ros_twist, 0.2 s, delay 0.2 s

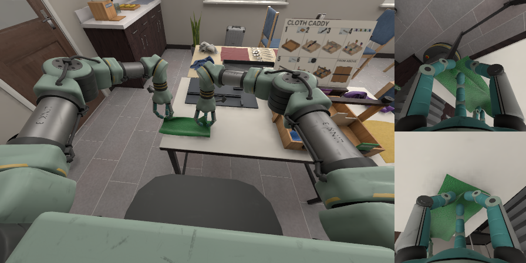R 546 7 27, -15 0 -99, -99 5 15, 21, tips 0 -19 146, 16 8 146, -16 9 146. L 580 215 28, -16 1 -99, 99 -5 -16, 23, tips 0 20 147, 17 -9 147, -17 -9 147. Base. Head 5 52. Camera 103 8 530, 61 5 -79, 9 -100 0

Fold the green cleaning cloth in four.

right_twist: {linear: {x: 0.018, y: -0.001, z: 0.003}, angular: {x: -0.01, y: -0.25, z: 0.00}}
right_gripper: {position: 0.039}
right_thumb: {thumb_x: 0.000, thumb_y: -0.010, thumb_z: -0.001}
right_index: {index_x: 0.009, index_y: 0.003, index_z: -0.001}
right_middle: {middle_x: -0.012, middle_y: 0.003, middle_z: 0.000}
left_twist: {linear: {x: 0.016, y: -0.001, z: 0.001}, angular: {x: -0.01, y: -0.24, z: 0.00}}
left_gripper: {position: 0.039}
left_thumb: {thumb_x: 0.000, thumb_y: 0.015, thumb_z: 0.000}
left_index: {index_x: 0.013, index_y: -0.008, index_z: 0.001}
left_middle: {middle_x: -0.015, middle_y: -0.009, middle_z: 0.001}
cmd_vel: {linear: {x: 0.000, y: 0.000}, angular: {z: 0.00}}
head: {pan: 0.00, tilt: 0.00}
